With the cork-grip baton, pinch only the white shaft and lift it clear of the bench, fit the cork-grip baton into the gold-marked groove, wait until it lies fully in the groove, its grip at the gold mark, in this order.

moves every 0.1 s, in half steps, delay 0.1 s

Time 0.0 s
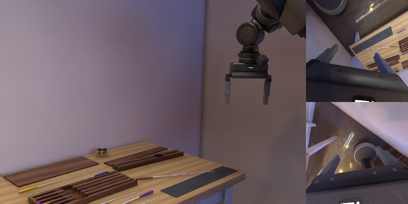C510 R689566561500600500600500498110e736480513 L576547523500600500400500502110e574468460

hold
R500502500 L500502500
R500512500e500512500 L500512500e500512500
R500524500e500526500 L502524500e500526500
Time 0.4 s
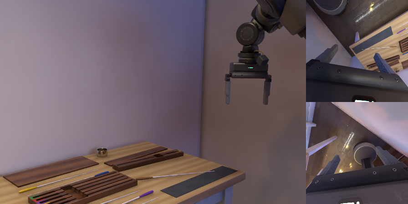C510 R689566561500600500600500498110e736481513 L575547523500600500400500502110e574468460

R500538500e500540500 L502538500e502540500
R500548500e500546500 L500548500e500546500
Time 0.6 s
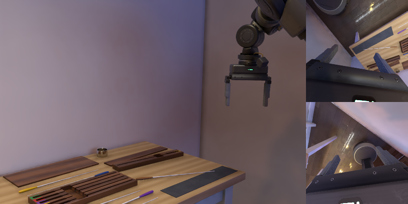C510 R689570561500600500600500498110e736485513 L576551523500600500400500502110e574472460

R500558500e501552504 L500558500e496552501
R500558500e501552504 L500556500e494552501
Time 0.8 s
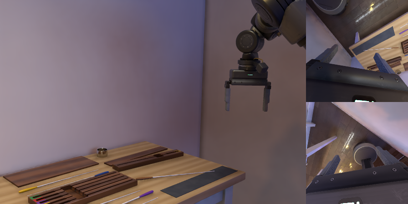C510 R689576561500600500600500498110e736490514 L576557523500600500400500502110e574477460

R500552500e500548502 L500552500e496550501
R502546500e500544500 L500546500e498546500
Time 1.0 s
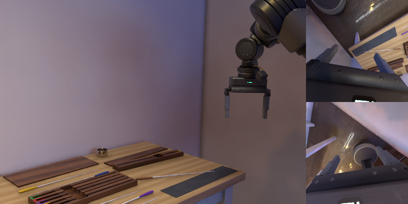C510 R689580561500600500600500498110e736495514 L576561523500600500400500502110e573482460

R501542498e500544500 L502542500e500544500
R502542500e500544500 L502542500e500544500
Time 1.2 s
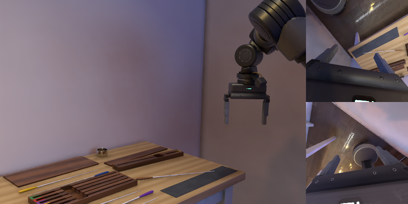C510 R689585561500600500600500498110e736499514 L576566523500600500400500502110e573486460

R500542500e500544498 L500542500e502544500
R500544500e500546498 L500544500e502546500
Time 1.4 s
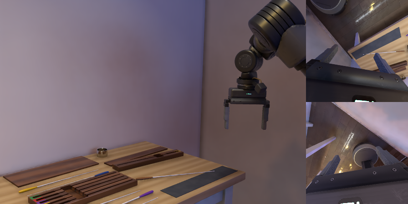C510 R689590561500600500600500498110e736503514 L576571523500600500400500502110e573491460

R500548500e500548500 L500548500e500548500
R500548500e500548500 L500548500e500548500
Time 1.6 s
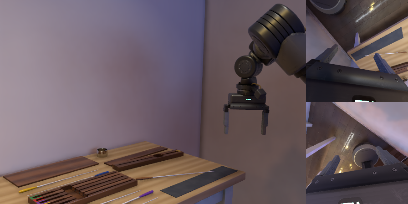C510 R689593561500600500600500498110e736508514 L576574523500600500400500502110e573495460

R500546500e500546500 L500546500e500546500
R500544500e500544500 L500544500e500544500
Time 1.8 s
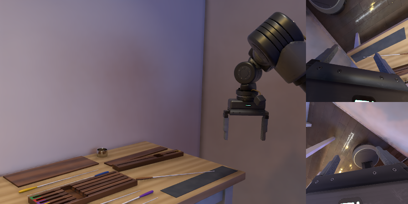C510 R689598561500600500600500498110e736512514 L575579523500600500400500502110e573500460

R502542500e500544500 L502542500e500544500
R502544500e500546500 L502544500e500546500
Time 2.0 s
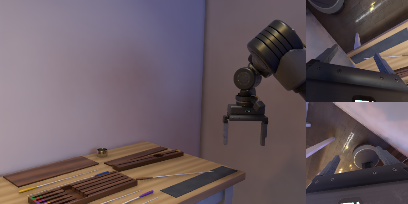C510 R689602561500600500600500498110e736517514 L575583523500600500400500502110e573504460

R500544500e500546500 L500542500e502546500
R500536500e499542496 L500536500e506542499
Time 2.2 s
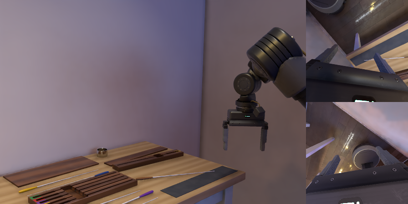C510 R689607561500600500600500498110e736521514 L576589523500600500400500502110e573509460

R500526500e499532494 L500526500e508532498
Re499516496
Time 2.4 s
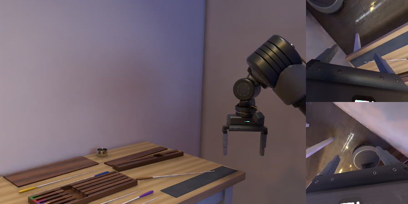C510 R689610561500600500600500498110e736525513 L575591523500600500400500502110e574512460

hold
hold
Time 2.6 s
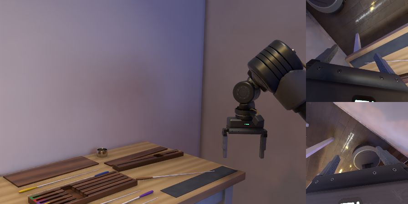C510 R689610561500600500600500498110e736525513 L576592523500600500400500502110e574513460

hold
hold
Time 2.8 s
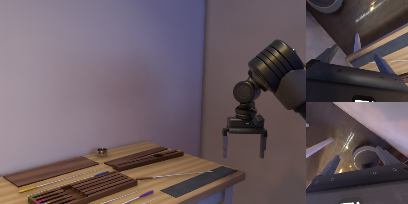C510 R689611561500600500600500498110e736525513 L576592523500600500400500502110e574513460

hold
L478500502500506500460
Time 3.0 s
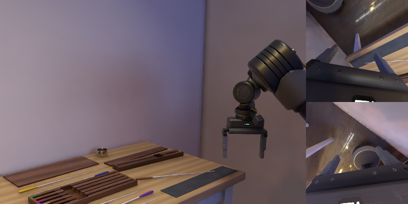C510 R689611561500600500600500498110e736525513 L575592523500600500400500502110e574513460

L453500508500514500460
L423502514500524500460
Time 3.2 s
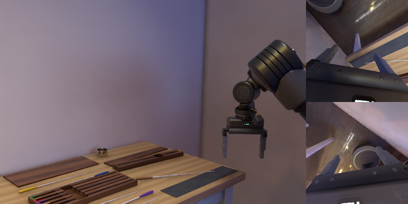C510 R689611561500600500600500498110e736525513 L572592524500600500400500506097e574513460

L409504517500532500460
L405504516500538502460
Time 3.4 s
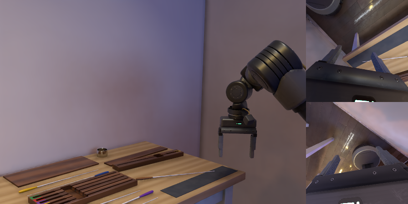C510 R689611561500600500600500498110e736525513 L565592525501600500401501513076e574514463

L411502515500540502460
L417502513500540502472
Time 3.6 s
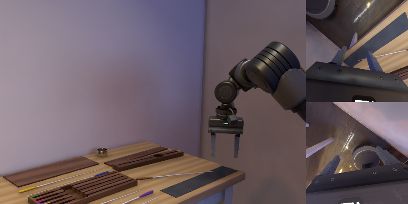C510 R689611561500600500600500498110e736525513 L554592527500600500404500529040e574514466

L421504514500540502500e496518540
L425506515500540502500e494520541
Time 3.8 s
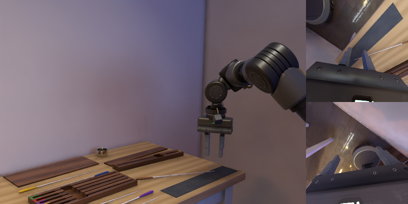C510 R689611561500600500600500498110e736525513 L548592528500600500408500539026e574515470

L429508512500540500500
L431506512500540500500
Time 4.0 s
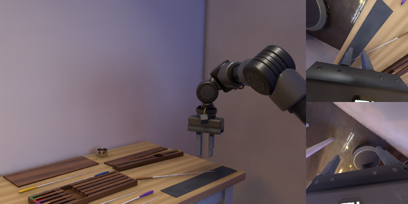C510 R689611561500600500600500498110e736525513 L541593529500600500414500551026e574517474

L433504511500540502500
L435504513500540502500
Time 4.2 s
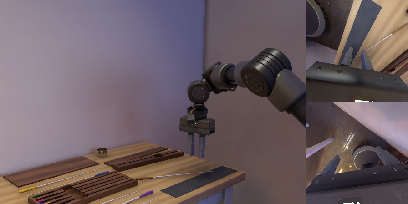C510 R689611561500600500600500498110e736525513 L534594530501600500421501562026e574519479

L437506512500540502500
L437508512500540502500
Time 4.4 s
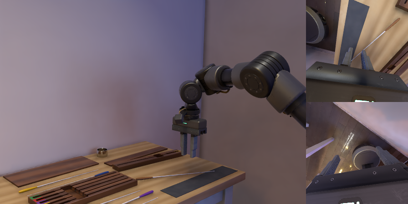C510 R689611561500600500600500498110e736525513 L526594532500600500433500574026e575521484

L437508512500540502500
L439508512500540500500
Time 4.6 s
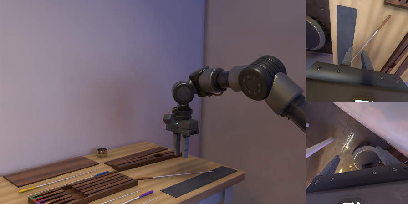C510 R689611561500600500600500498110e736525513 L520595533500600500444500583026e574525488

L440508509500538500500
L444510508500536500500
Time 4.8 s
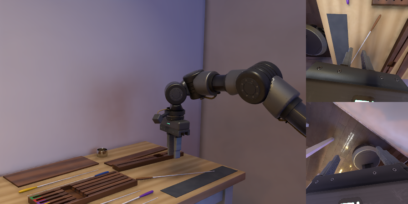C510 R689611561500600500600500498110e736525513 L514596534500600499455501589026e573529493

L451510509502530501500
L461512508502518501500
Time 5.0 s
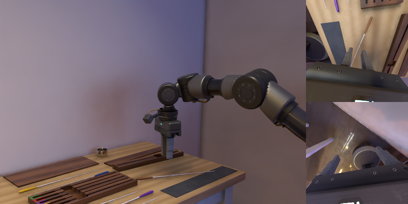C510 R689611561500600500600500498110e736525513 L509597535500600500465501594026e571534495

L470510506502508501500
L482506503
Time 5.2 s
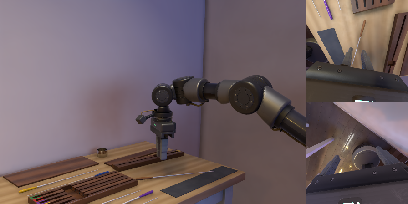C510 R689611561500600500600500498110e736525513 L506598535500600500469500595026e570538496

hold
L500498500500500500500
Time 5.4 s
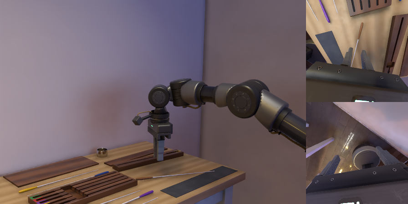C510 R689611561500600500600500498110e736525513 L505598536500600500469500595026e569539496

hold
hold
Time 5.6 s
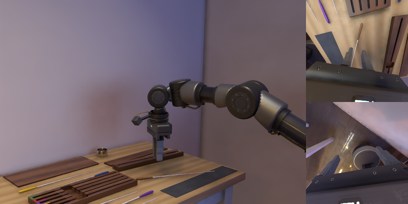C510 R689611561500600500600500498110e736525513 L505598536500600500469500595026e569539496

hold
L514512505500500500494
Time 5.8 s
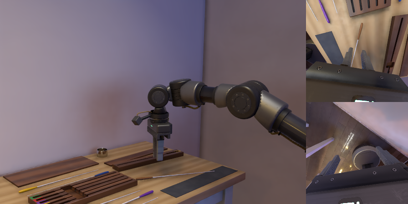C510 R689611561500600500600500498110e736525513 L505598536500600500469500595026e569539497

L529524507
L535536509
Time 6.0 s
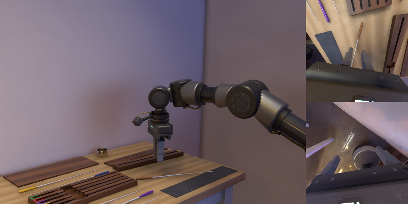C510 R689611561500600500600500498110e736525513 L507601536500600500469500595020e570537496

L531544509500502500500
L520548505
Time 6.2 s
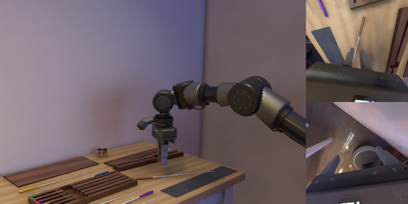C510 R689611561500600500600500498110e736525513 L511605537500600500469500595020e570536495

L511548503
L506540500
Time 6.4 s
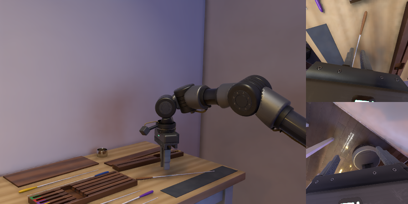C510 R689611561500600500600500498110e736525513 L512610538500600500470500595020e569536494

L504534499
L502524500
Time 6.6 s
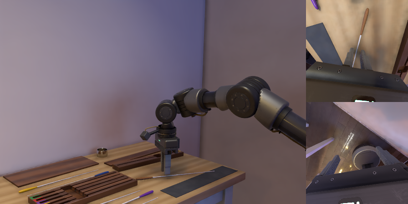C510 R689611561500600500600500498110e736525513 L512614538500600500470500595020e568537493

L500518500
hold
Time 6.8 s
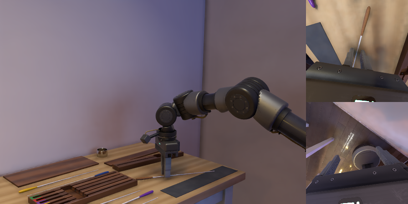C510 R689611561500600500600500498110e736525513 L512615538500600500470500595020e568538493

hold
L502500500
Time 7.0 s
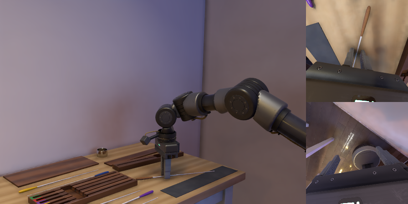C510 R689611561500600500600500498110e736525513 L512616538500600500470500595020e568538493

hold
hold
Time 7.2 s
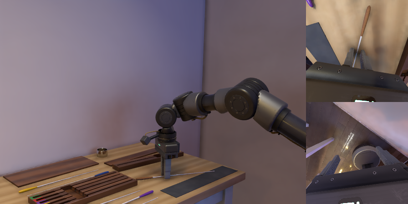C510 R689611561500600500600500498110e736525513 L512616538500600500470500595020e568538493

L500498500500500500480
hold
hold
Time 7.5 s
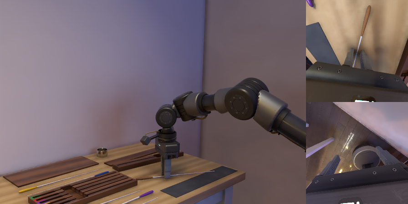C510 R689611561500600500600500498110e736525513 L512616538500600500470500595012e568538493

hold
L500500500
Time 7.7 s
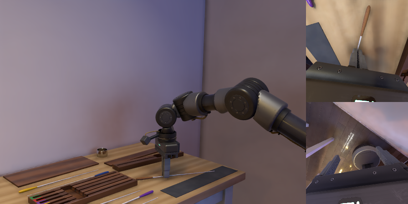C510 R689611561500600500600500498110e736525513 L512615538500600500470500595002e568538493

hold
hold
L500482502
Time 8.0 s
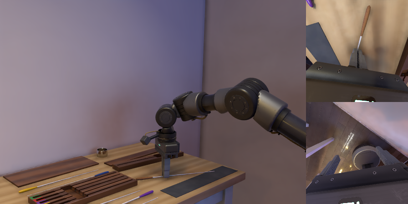C510 R689611561500600500600500498110e736525513 L512615538500600500470500595002e568538493

L501462504
L502442514
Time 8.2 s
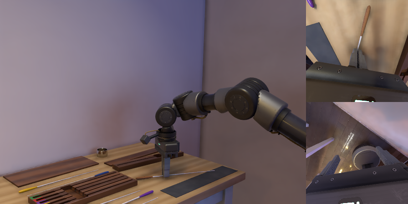C510 R689611561500600500600500498110e736525513 L512611538500600500470500595002e569537494

L503436520500504498500
L502448522498516499500
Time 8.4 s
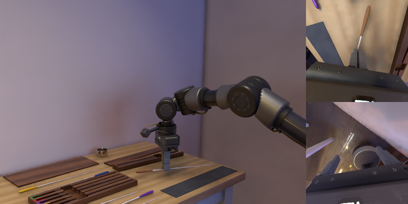C510 R689611561500600500600500498110e736525513 L512606540501600500470500596002e571536496

L501464520496526499500
L501478518496534499500
